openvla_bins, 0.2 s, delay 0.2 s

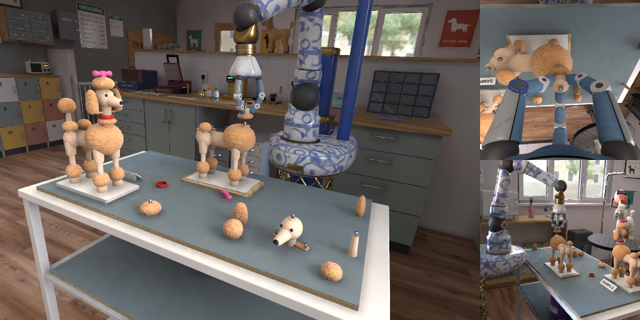R 16 -154 851, 0 95 30, 54 26 -80, 19, tips 0 -17 146, 16 10 146, -15 9 146. Base. Camera 385, 5 -95 -31

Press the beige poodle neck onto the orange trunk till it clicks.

128 134 130 128 128 128 9 128 128 128 128 128 128 128 128 128 128 128 128
